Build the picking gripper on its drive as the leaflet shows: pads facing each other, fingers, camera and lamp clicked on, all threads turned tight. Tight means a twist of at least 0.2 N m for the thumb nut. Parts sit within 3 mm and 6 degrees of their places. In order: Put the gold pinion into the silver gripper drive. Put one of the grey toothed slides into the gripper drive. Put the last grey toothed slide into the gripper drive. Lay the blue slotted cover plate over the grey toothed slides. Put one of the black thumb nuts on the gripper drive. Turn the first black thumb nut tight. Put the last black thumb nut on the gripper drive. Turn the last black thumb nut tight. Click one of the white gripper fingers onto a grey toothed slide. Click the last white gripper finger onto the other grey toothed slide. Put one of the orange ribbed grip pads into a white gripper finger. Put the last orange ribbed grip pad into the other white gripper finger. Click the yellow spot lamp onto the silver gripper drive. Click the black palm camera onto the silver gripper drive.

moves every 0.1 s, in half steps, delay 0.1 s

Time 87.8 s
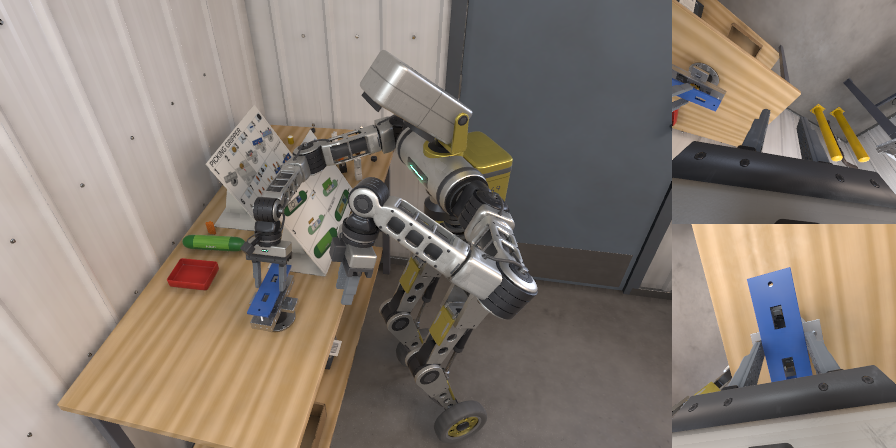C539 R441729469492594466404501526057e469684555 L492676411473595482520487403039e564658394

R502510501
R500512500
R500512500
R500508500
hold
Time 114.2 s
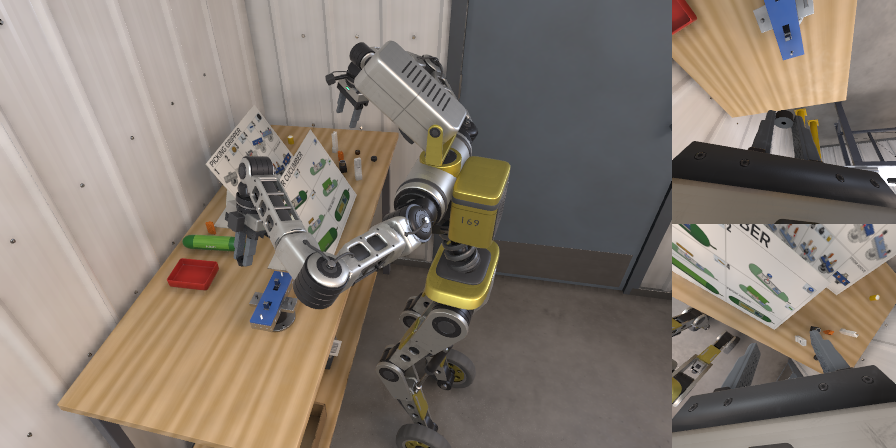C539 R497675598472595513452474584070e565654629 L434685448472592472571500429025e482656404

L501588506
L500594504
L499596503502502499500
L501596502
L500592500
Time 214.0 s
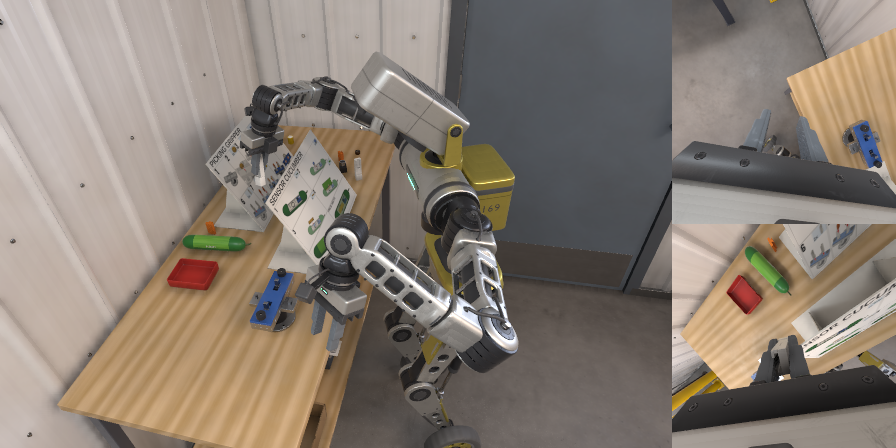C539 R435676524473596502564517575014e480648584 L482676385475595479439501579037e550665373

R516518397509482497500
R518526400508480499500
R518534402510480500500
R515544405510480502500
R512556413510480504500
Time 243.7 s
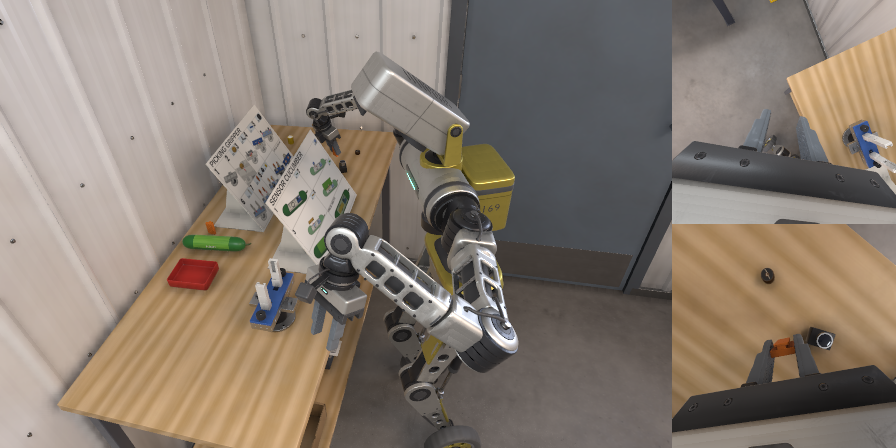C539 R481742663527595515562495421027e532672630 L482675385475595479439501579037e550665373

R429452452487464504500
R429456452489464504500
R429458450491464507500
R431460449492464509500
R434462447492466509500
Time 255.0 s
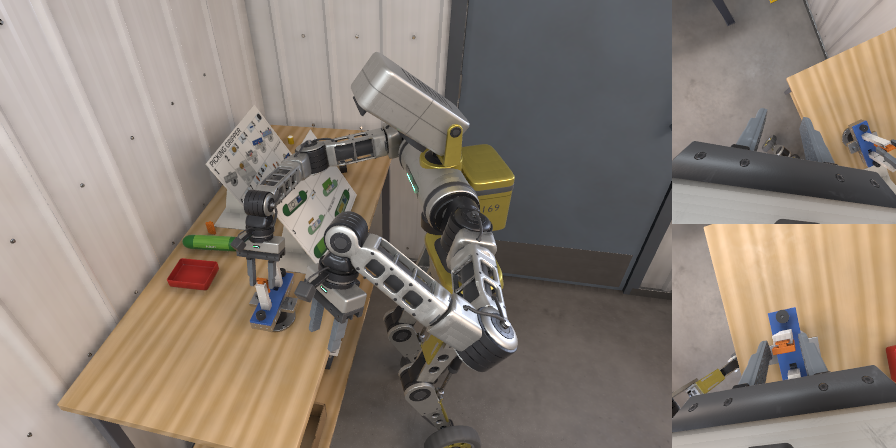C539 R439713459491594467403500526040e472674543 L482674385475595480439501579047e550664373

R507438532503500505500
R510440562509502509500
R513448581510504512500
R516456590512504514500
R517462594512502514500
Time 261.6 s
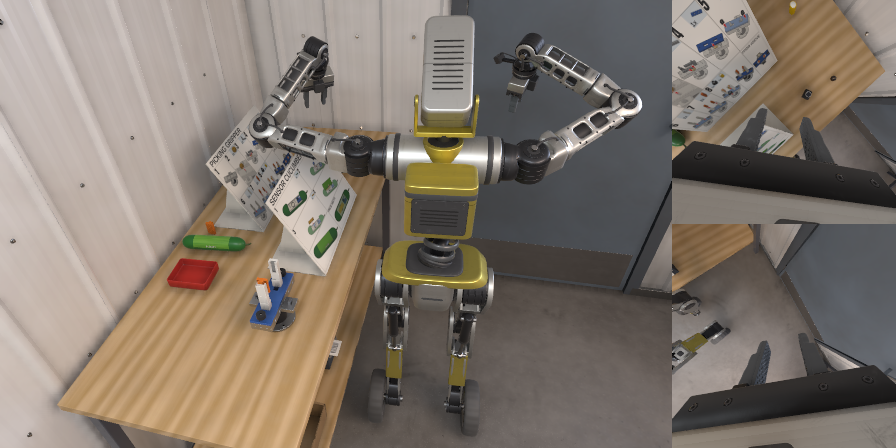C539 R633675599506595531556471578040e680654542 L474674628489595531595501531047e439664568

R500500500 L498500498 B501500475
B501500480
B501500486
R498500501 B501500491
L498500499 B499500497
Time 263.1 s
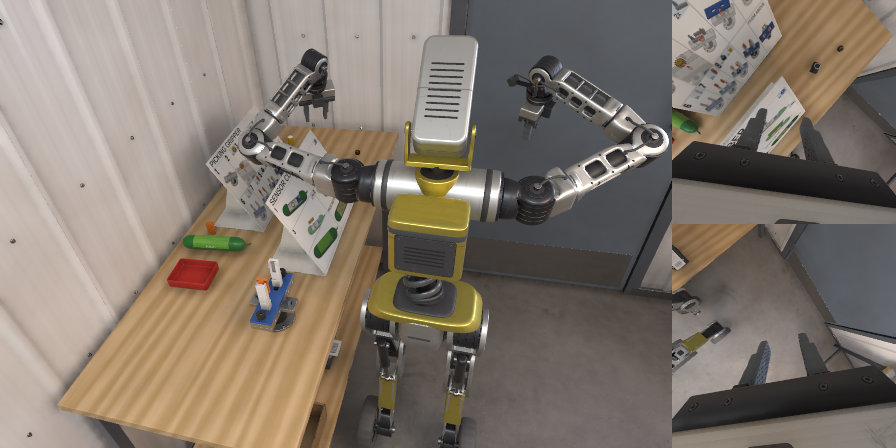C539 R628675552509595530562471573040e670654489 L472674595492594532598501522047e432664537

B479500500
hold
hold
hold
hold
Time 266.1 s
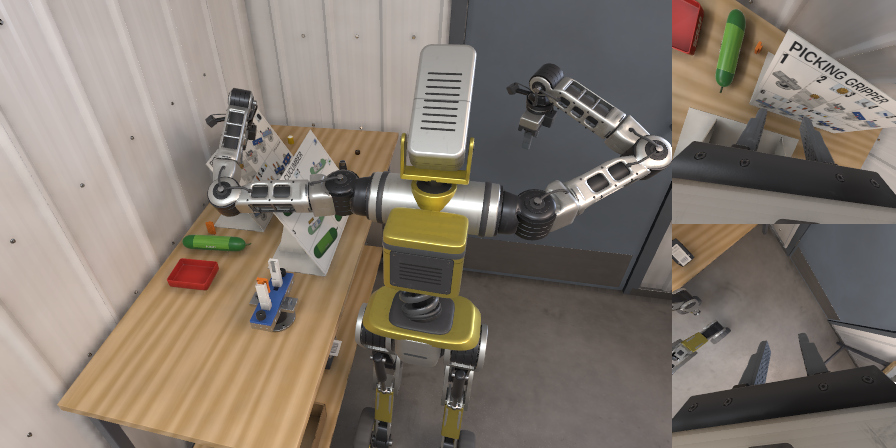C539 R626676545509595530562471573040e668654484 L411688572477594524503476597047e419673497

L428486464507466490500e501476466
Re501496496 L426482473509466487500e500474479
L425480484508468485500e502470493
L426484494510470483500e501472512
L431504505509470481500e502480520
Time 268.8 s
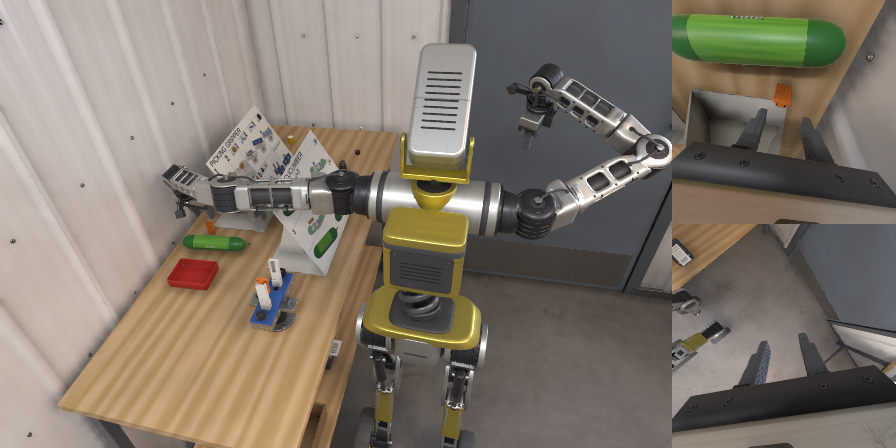C539 R626676545509595530562471573040e668654484 L374740567512594532406500535047e419674501

L507534502500506500500
L506546500500504500500
L504548499
L500542500
L498530501
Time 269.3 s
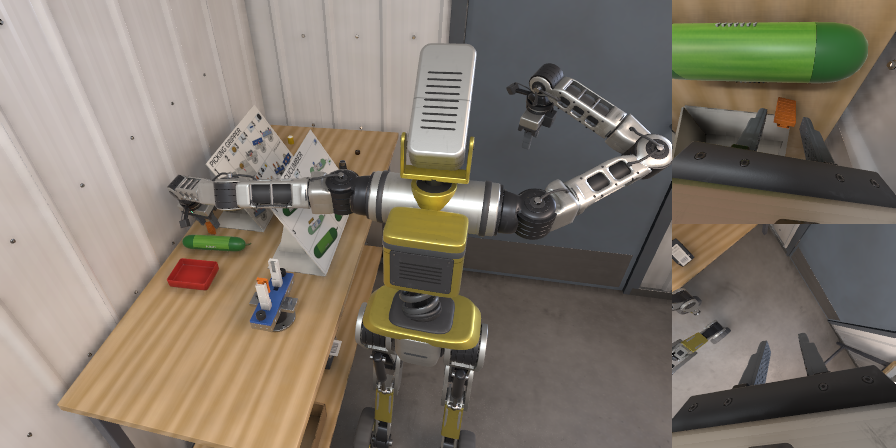C539 R626676545509595530562471573040e668654484 L376751567513594531408500539047e420675505

L500520500
L499512498
L500504500
hold
hold
L500500500500500500460
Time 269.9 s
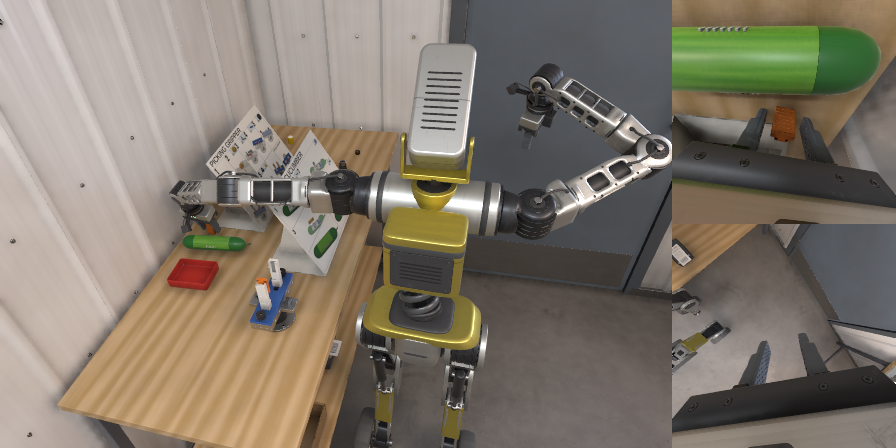C539 R626676545509595530562471573040e668654484 L376755567513594531408500539047e421676508

L500500500500500500460
L500500500500500500460
L500500500500500500490
L500500500500500500490
L500500500500500500490
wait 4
L500486500
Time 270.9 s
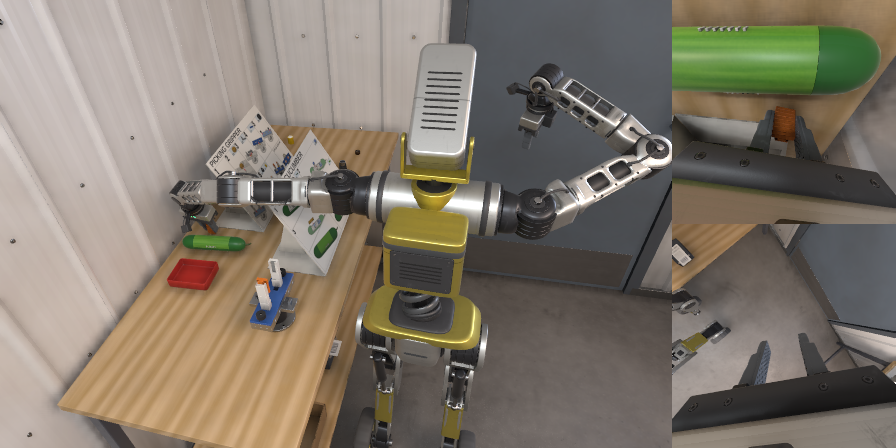C539 R626676545509595530562471573040e668654484 L376755567513594531408500539027e421676508

L499472498
L500458492
L498444486
L492438473
L491436459
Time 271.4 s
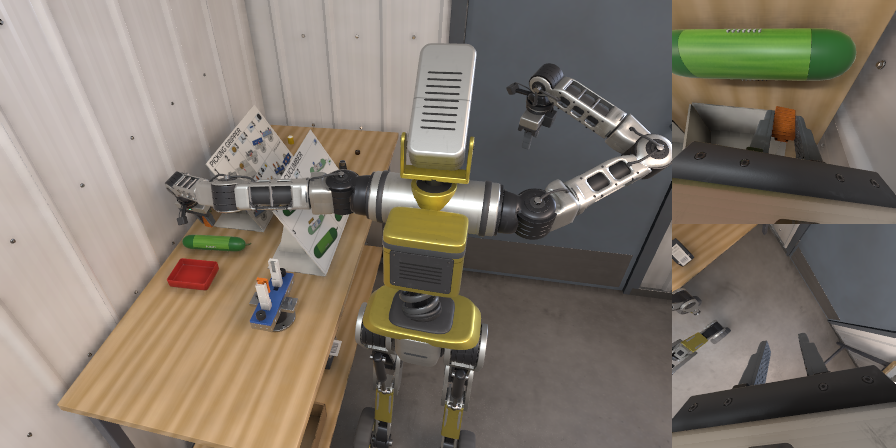C539 R626676545509595530562471573040e668654484 L375744565513594531408500539027e419674501

L497436453
L508436456e500486440
L525436464
L536442473
L532458481
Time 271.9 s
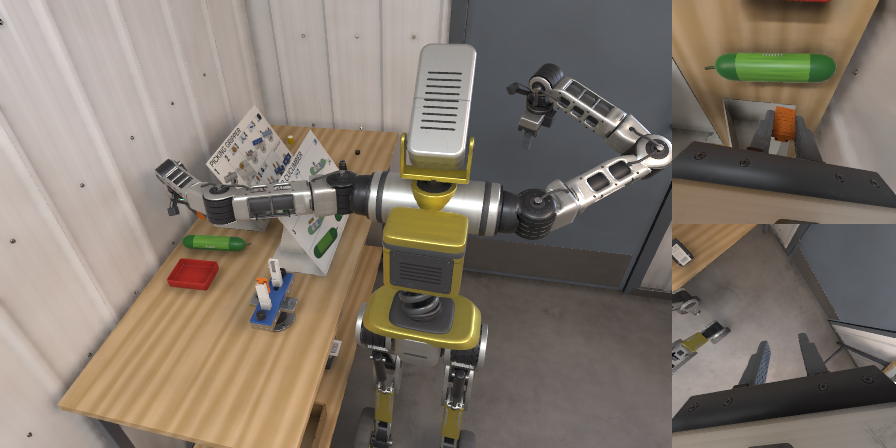C539 R626676545509595530562471573040e668654484 L378726553513594531408499539027e419669485

L521474488
L511488495
hold
hold
hold
hold
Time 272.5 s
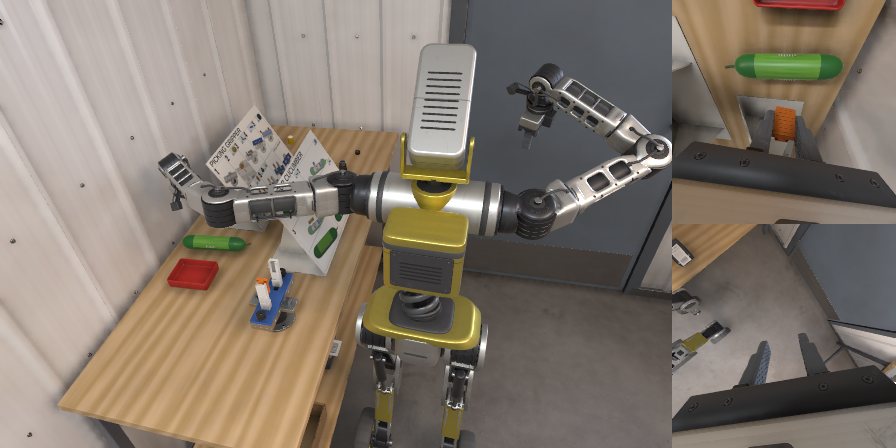C539 R626676545509595530562471573040e668654484 L382721551513594531408500539027e420666478

hold
L501502502
hold
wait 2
B496500505
B485500520
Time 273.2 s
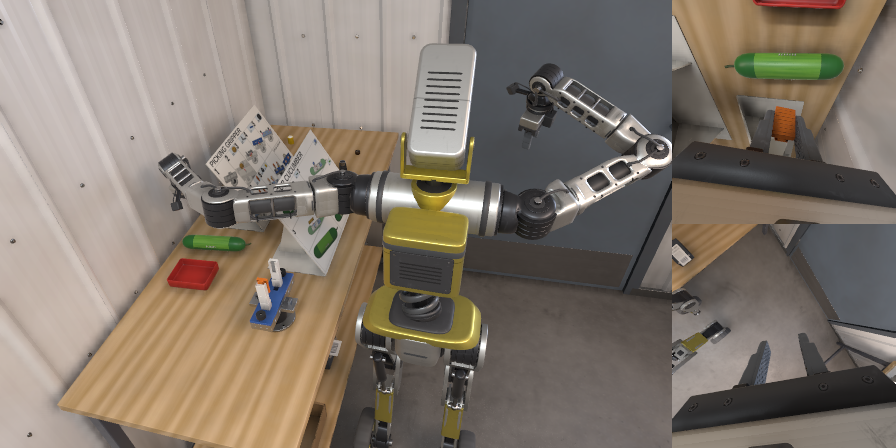C539 R626676546509595530562471573040e668654484 L382721551513594531408500539027e420666478

B472499537
R495496495 L496498491 B463498547
B463499545
B473499533
R503502504 B488500515
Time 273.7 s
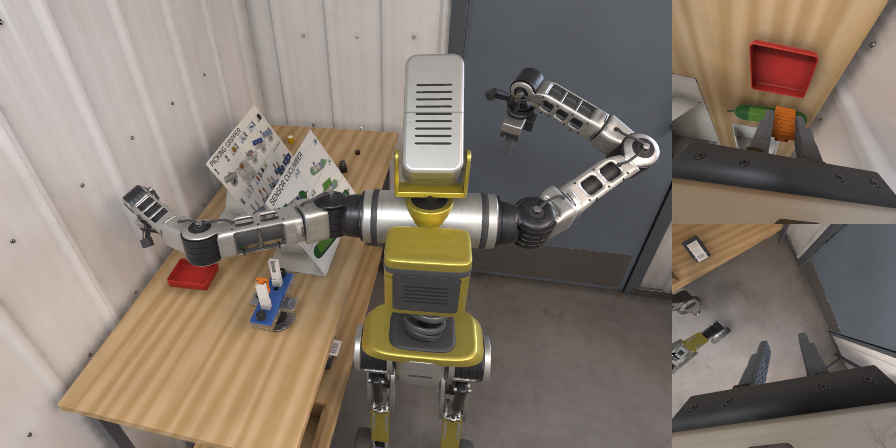C539 R608675540505595531550471581040e659653486 L366721507508594534403500524027e416666442

R505504505 L503500510 B494500502
B487500498
B474500499
B461500500
B452500501
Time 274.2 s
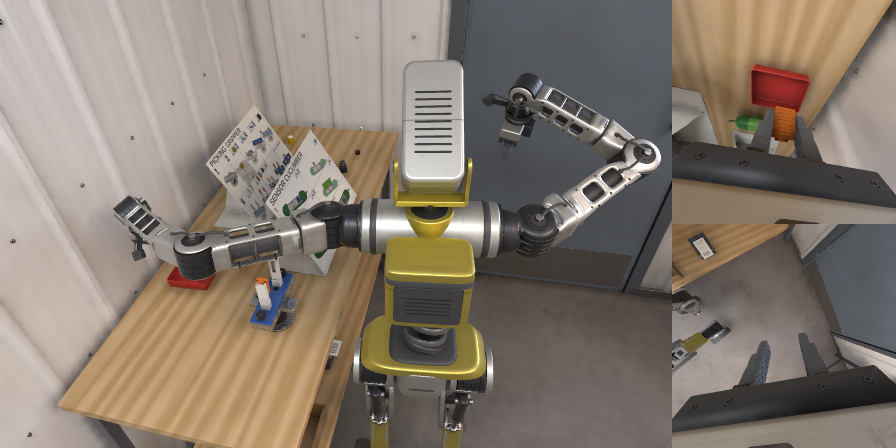C539 R606676530504595531550471582040e658654475 L365721497508594533403500524027e414666431

B445500501
B440500500
L500500498 B437500500
B436500500
B437500500
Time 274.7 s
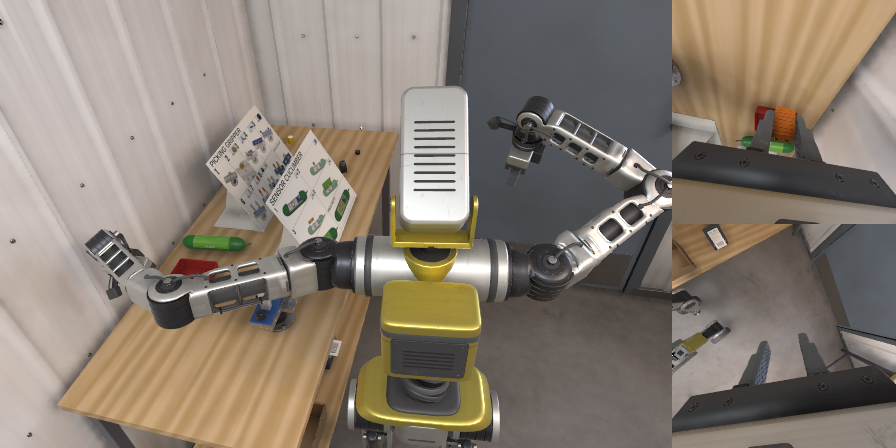C539 R602676500504595531550471582040e654654449 L360721467508594533403500524027e410666405

B440500500
B445500500
B452500500
B461500500
B471500500
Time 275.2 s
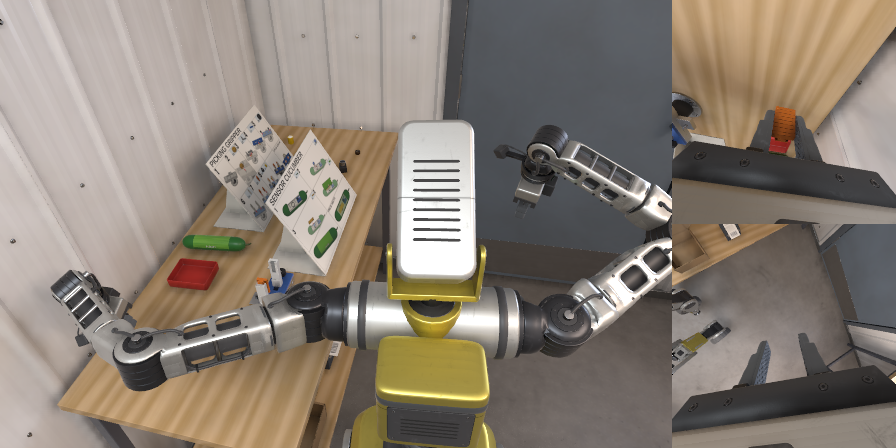C539 R597675467504595531550471582040e649654413 L356721435508594533403500524027e405666369

B481500500
B492500500
hold
hold
L511496507 B499500500
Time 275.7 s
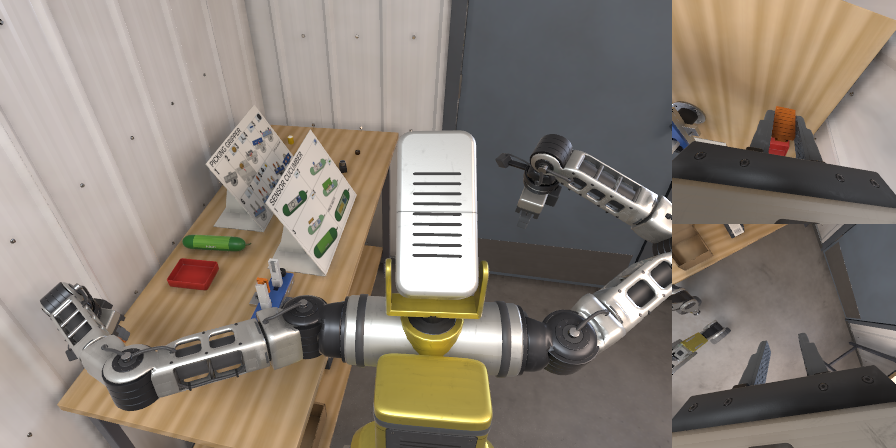C539 R597676463504595531550471582040e648654408 L355721430508594533403500524027e405666364

L525492511500500502500
L547486523497498506500
L565480537493498513500
L575476542490498519500
L579474541489496523500e507472493
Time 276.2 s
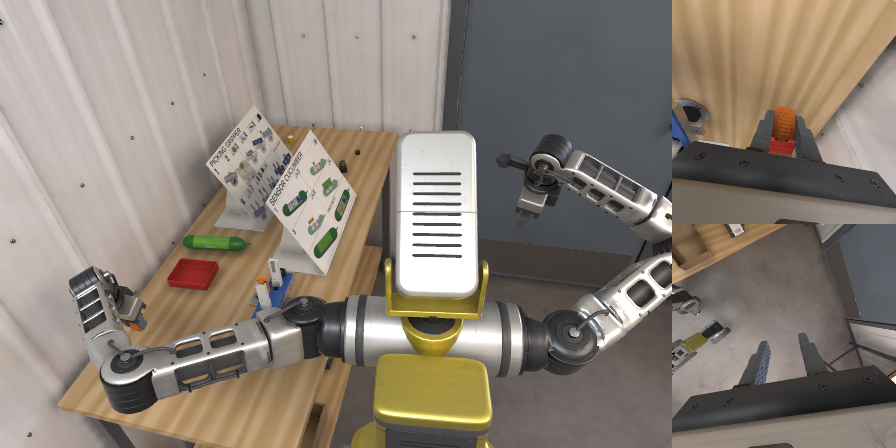C539 R597676463504595531550471582040e648654408 L369717437498596528403491523027e407660360

L579474543489496525500
L580476545491498525500
L584476545494498519500
L584476547497498512500
L586476546502500502500
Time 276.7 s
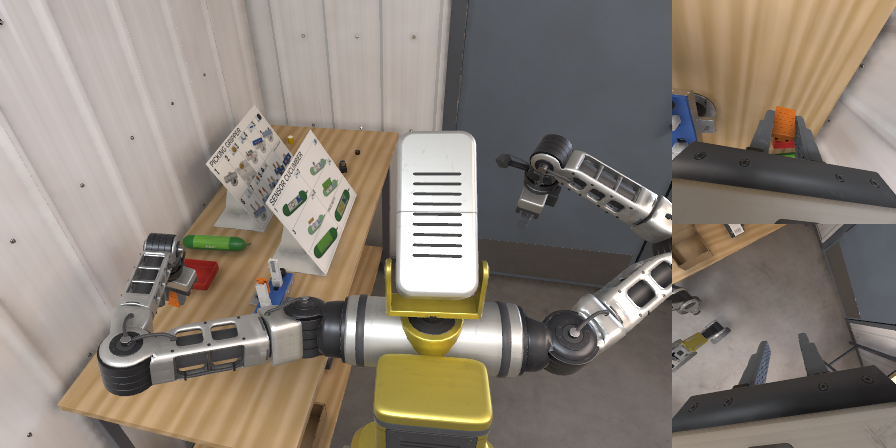C539 R597676463504595531550471582040e648654408 L392709450478595521406473522027e406654366

L588478548505500493500
L590480548506502485500e483522546
L592480550510504479500e485526546
L594480550511504477500e487524548
L594482550509504475500
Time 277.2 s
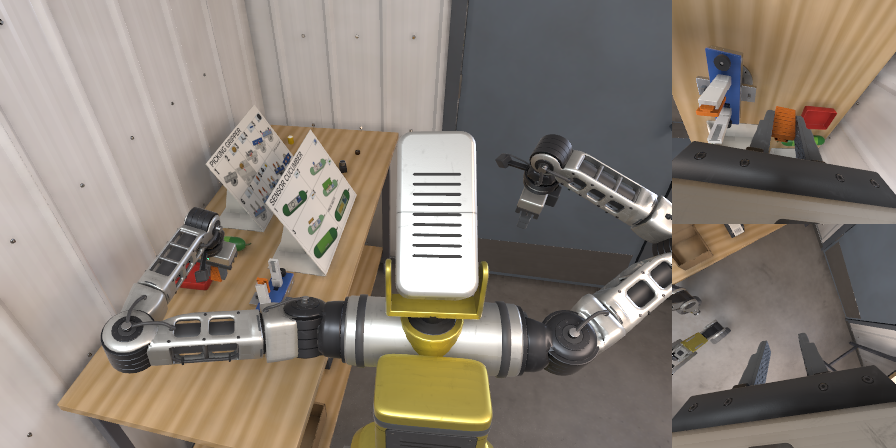C539 R597676463504595531550471582040e648654408 L415704462489596527404483522027e402658376

L594484550507504475500
L592488548506504479500
L584500545505504487500
L573512538503502492500
L543522523
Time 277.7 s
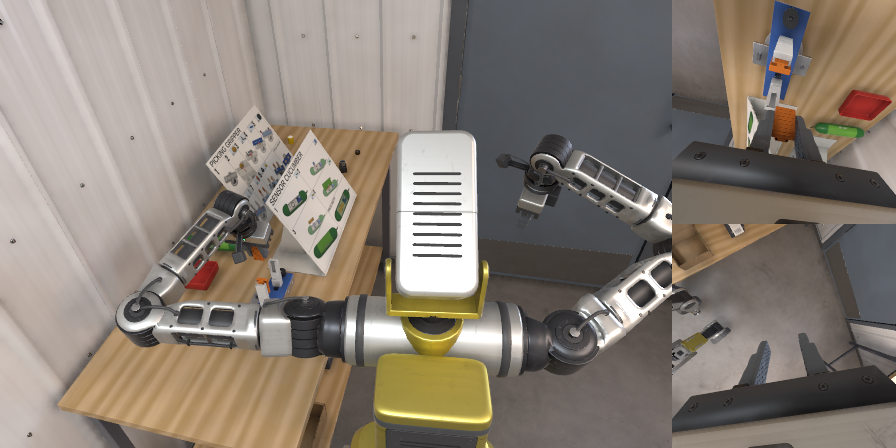C539 R597676463504595531550471582040e648653408 L441702475508594533403500525027e401666397

L513526509
L500518500
hold
hold
hold
hold
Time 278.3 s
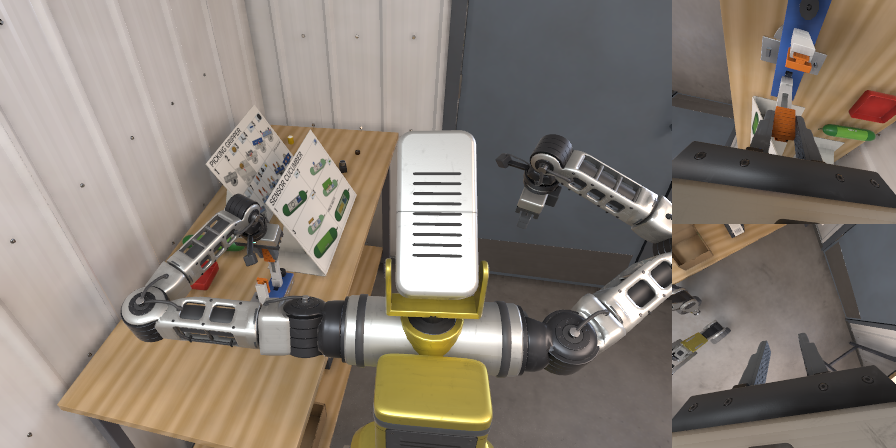C539 R597676463504595531550471582040e648653408 L443706476508594533403500525027e401667398

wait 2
L502508504500502500500
L505512506
L502512504500502500500
L500508502
L500506500
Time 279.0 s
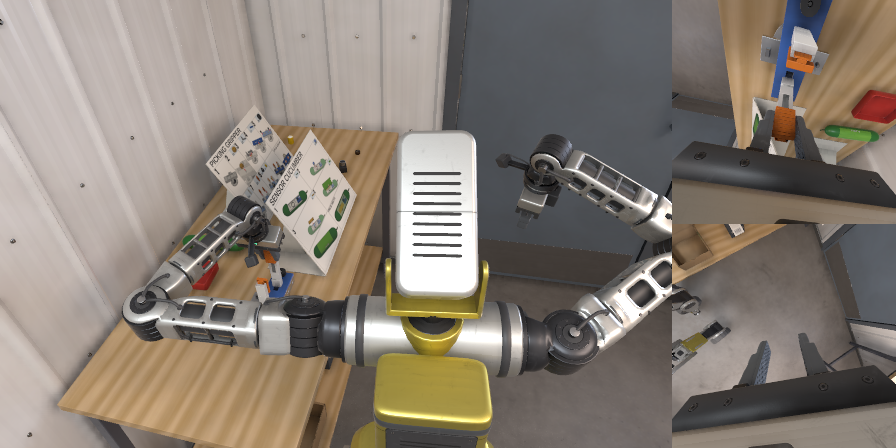C539 R597676463504595531550471582040e648653408 L444708477509594533403500526027e401667399

L500508500
L500508500
L500506500
L500504500
L500504500
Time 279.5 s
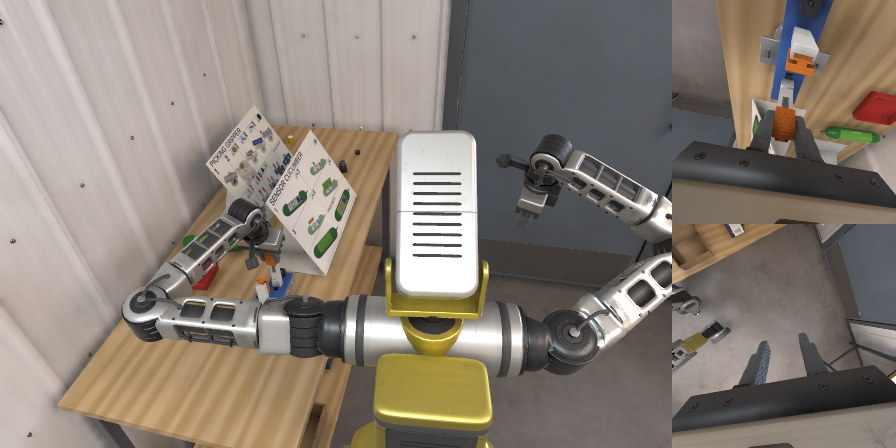C539 R597676463504595531550471582040e648653408 L444710477509594533403500526027e401667399

hold
hold
hold
L500510500
L500522500
L500528500
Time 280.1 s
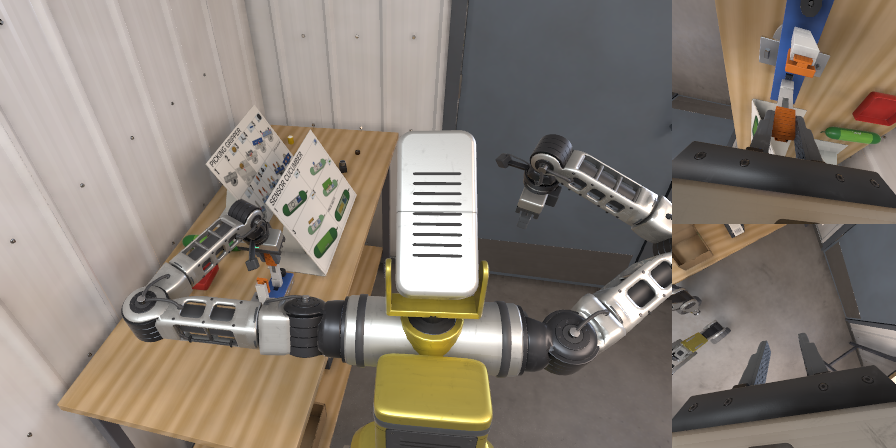C539 R597676463504595531550471582040e648653408 L444711477509594533403500526027e401667398

L500528500
L500526500
L500522498
L500514498
hold
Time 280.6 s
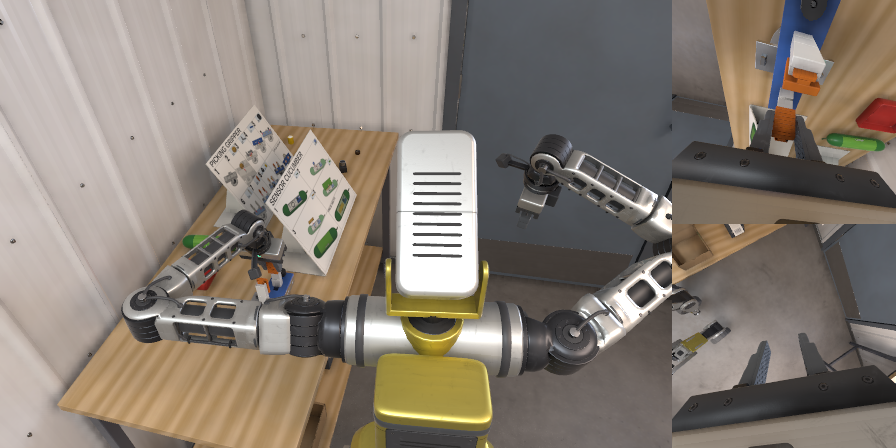C539 R597676463504595531550471582040e648653408 L444719477509594533403500526027e401667398

hold
L500504500498500500518
hold
hold
hold
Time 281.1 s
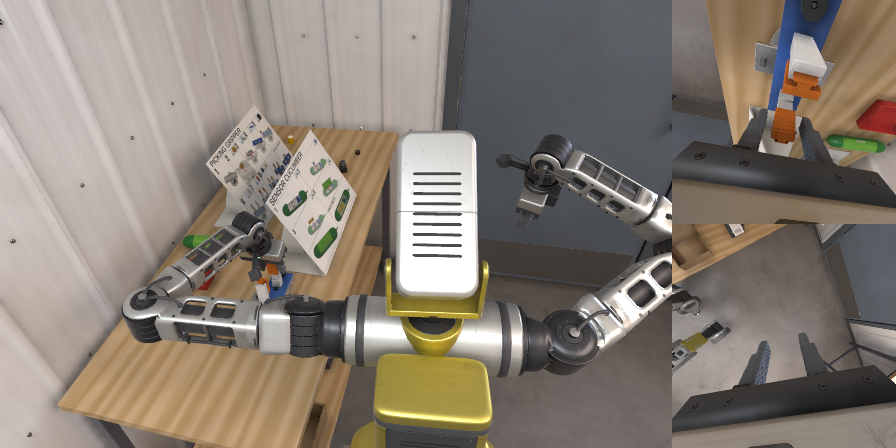C539 R597676463504595531550471582040e648654408 L444719477509594533403500526045e401667398

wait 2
R509500493 L500486500
R520500484500500498500 L500470500
R537500468498500496500 L500454500
R553500456495502494500 L494444501500500502500
R564500448495502493500 L464448498497504510500
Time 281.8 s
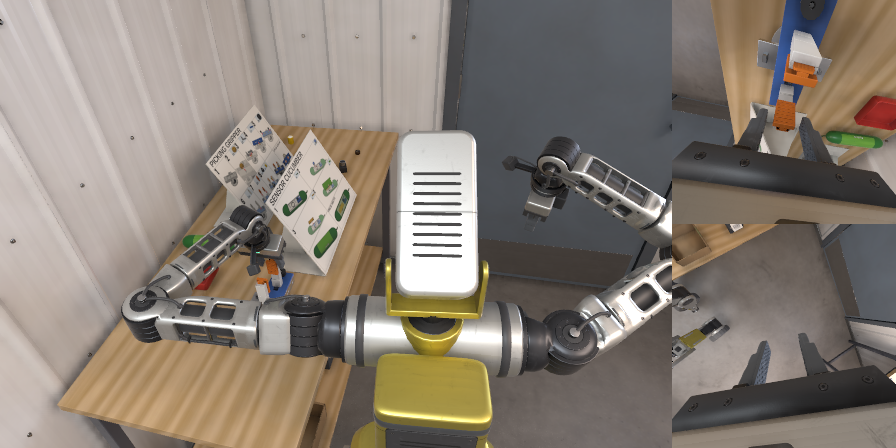C539 R603676457506595530550471582040e652656401 L443712477509594533403500526045e401667398

R568500444495502491500 L429462494494508519500
R564500444495500491500 L407480493495510523500
R559500451497500492500 L398492492495512525500e499490476
R542500465498502496500 L396502492493512523500e499492478
R526500479498502496500 L395506494494510519500e499494478
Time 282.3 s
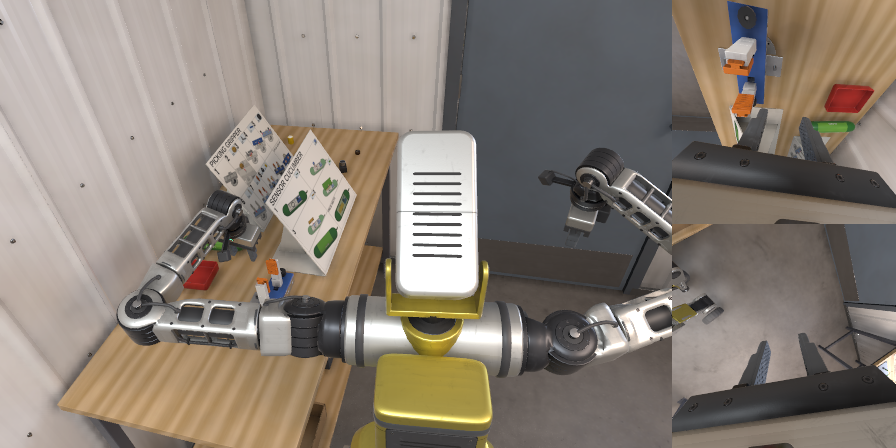C539 R620676443513595527549470582040e658661385 L421704476493596528408483535045e400664393

R511500491498500498500 L395510494494510515500
L398510492494512515500
L404510491491512513500
L413508494491510513500
L435508497495508511500
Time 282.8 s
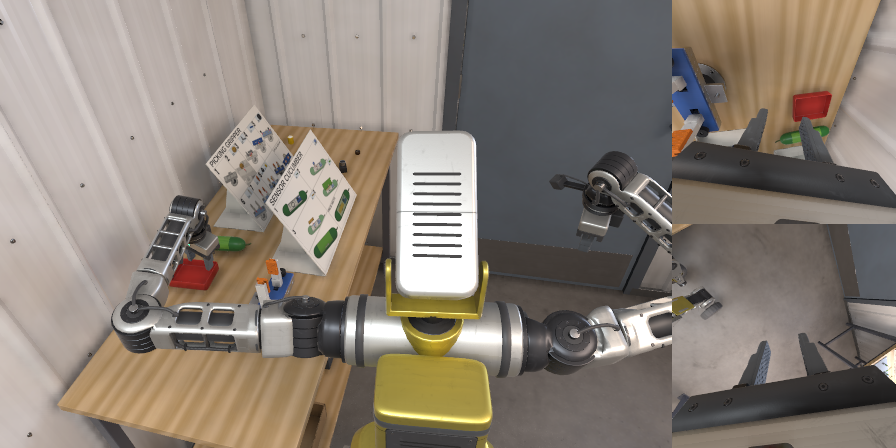C539 R622676441514596526548471582040e658661384 L396707474484596523414475545045e400663390

L461506496497506506500
L482500498498502504500
hold
hold
hold
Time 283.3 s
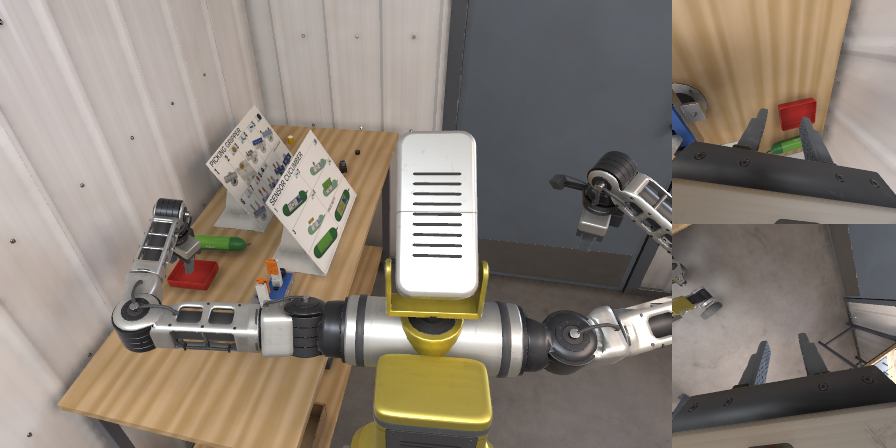C539 R622676441514596525548471582040e658661384 L386708473480596521418471549045e400663390

hold
B500500499
B500500489
B500500474
R502502500 L502500502 B500500464
B500500467
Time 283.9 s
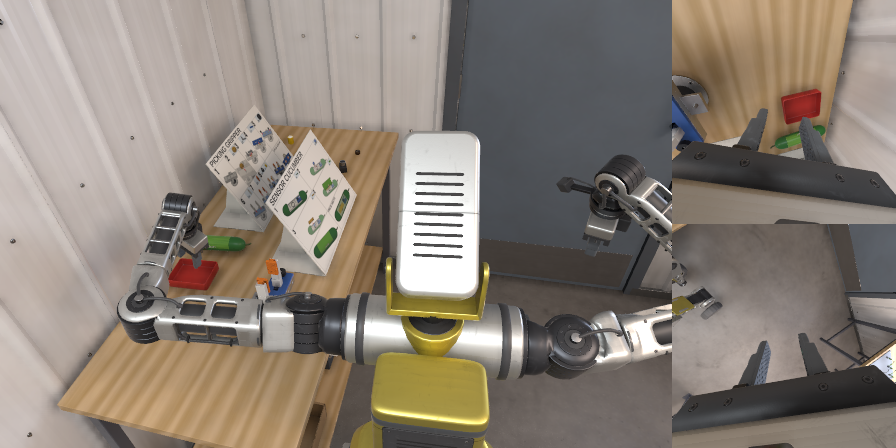C539 R627676435516596524554471579040e659661375 L393708483481596523421471555045e402663399

R502500500 B500500482
R498498500 L498500498 B502500496
B506500502
B511500501
L500502502 B517500500
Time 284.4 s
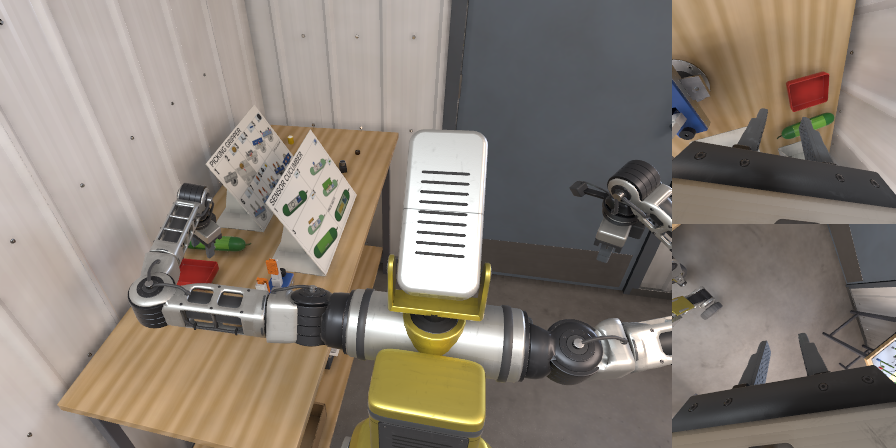C539 R629676434517596524556471577040e659661373 L397708489482596523423471557045e404663405

B522500500
B526500500
B530500500
B535500501
B540500501
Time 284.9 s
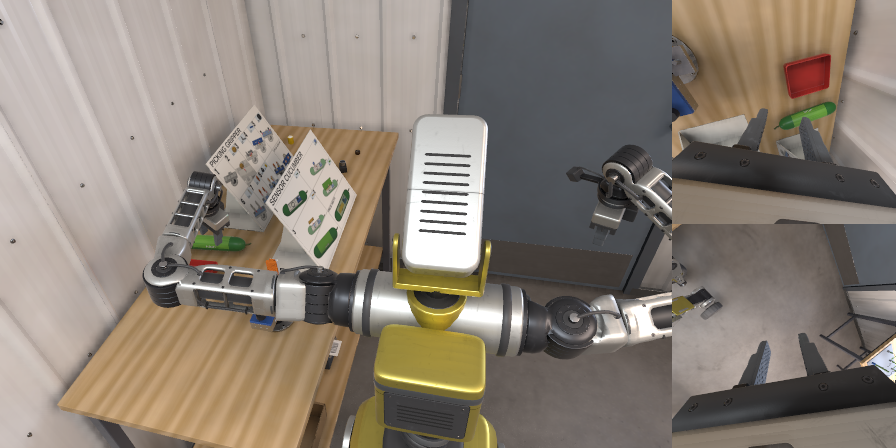C539 R632676447517596524556471577040e662661384 L400708502482595523423471557045e406663416

B544500500
B547500500
B551500500
B555500501
B558500501
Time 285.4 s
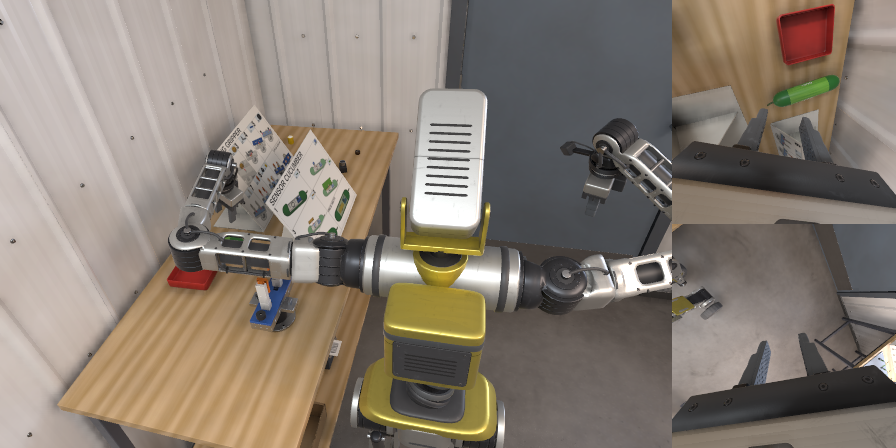C539 R639676472516596524556471577040e668661409 L406708527482596523423471557045e412663440

B560500501
B563500500
B566500500
B568500500
B570500501
